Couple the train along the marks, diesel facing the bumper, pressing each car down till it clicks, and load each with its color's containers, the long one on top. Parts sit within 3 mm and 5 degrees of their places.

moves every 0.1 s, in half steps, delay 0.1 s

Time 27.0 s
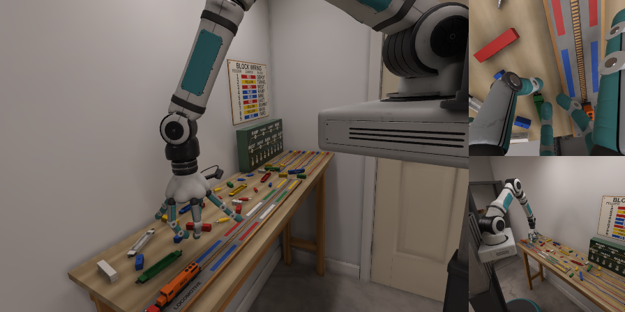C513 R470575388500600499473499404029t500478646i610465632m513518647r487518646l387463629e528428385

R489500594500584500500
R489498594502584499500
R486500594502584499500
R483500593502584499500
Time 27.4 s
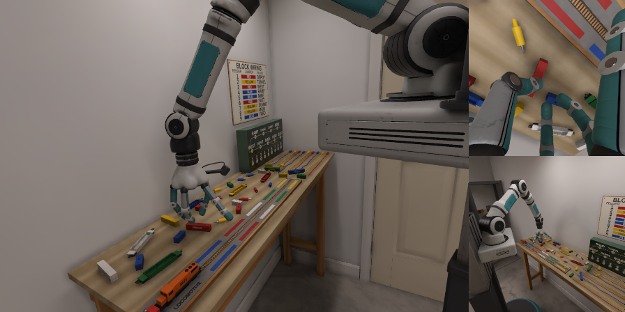C513 R467575408500600499421499438029t500478646i610465632m513518647r487518646l387463629e528431395

R482502594502582499500
R480502596503582500500
R477504595501582502500
R476506594501580502500
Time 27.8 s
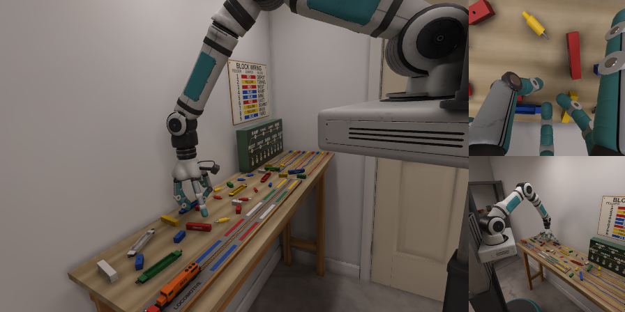C513 R463576428500600499400500495029t500478646i610465632m513518647r487518646l387463629e527437406

R475512589502574499500
R478516572502560499500
R486522545501536502500
R494518522501516502500
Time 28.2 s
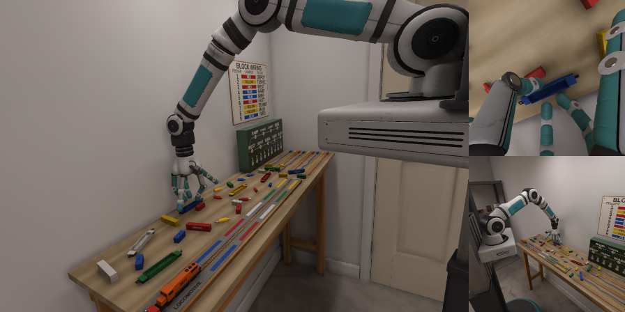C513 R457580448501600499413501550029t500478646i610465632m513518647r487518646l387463629e525449416

R499510508
hold
R503498498501500502500
hold
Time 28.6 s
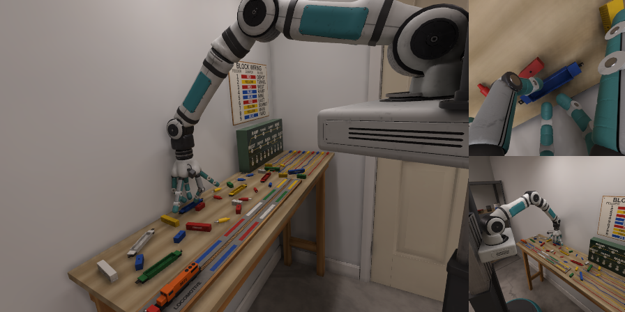C513 R456582450500600500415501553029t500478646i610465632m513518647r487518646l387463629e524451417

hold
hold
R502508499
R502516499
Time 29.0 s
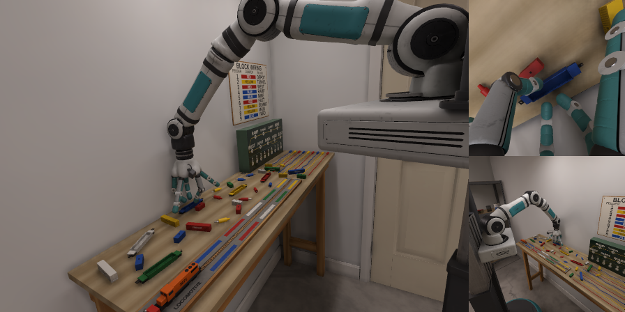C513 R456582450500600500415500553029t500478646i610465632m513518647r487518646l387463629e524451416

R502520499
R503516500t500501500m499499500r501499500
R504512499t500505500m497496500r503497500
hold
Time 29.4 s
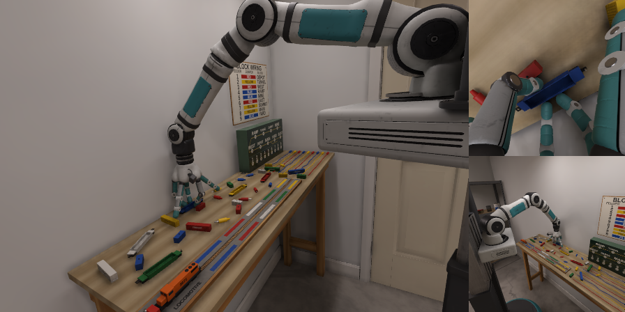C513 R456587450500600500415500553028t500478646i610465632m513518647r487518646l387463629e523454417

R502500499t500505500m497496500r503497500
Rt500499500r503496500
Rt500501499m499499499r500499500
Rt500503498i501499499m498497498r500498499l502501502
Ri499500500m499498499r500499499l504501503
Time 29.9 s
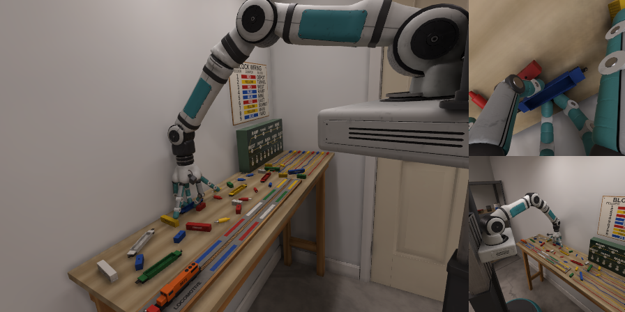C513 R456587449500600500415500553021t500481647i610464632m511515647r490515647l387463629e523455417

Rt500504499i499500501l504501504
Ri498501502l504501504
Ri495502504m499497499l505502504
R503496500i497501502r501498499l502501502
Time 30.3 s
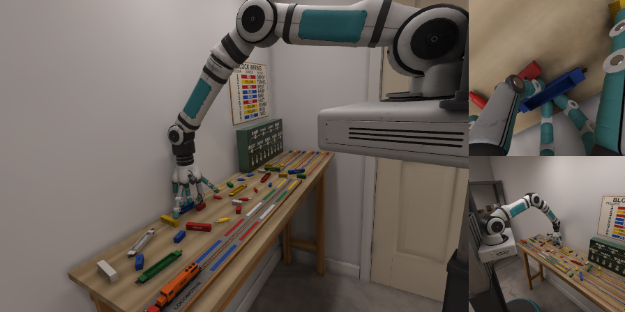C513 R456587449500600500415500553021t500482647i610464632m510515647r490515647l390464632e523454417

R503482500
R505468496500496500500i496502503
R511460477500474500500
R519462454500448500500
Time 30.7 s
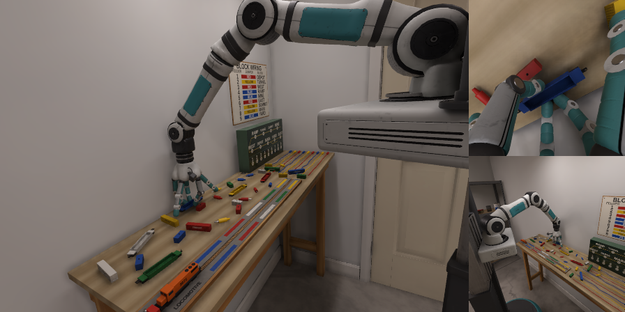C513 R456584449500600500415500552021t500482647i607465634m510515647r490515647l393465635e524452416

R524472438502426499500
R530482432500416500500
R529488427500412500500
R530492429500412500500
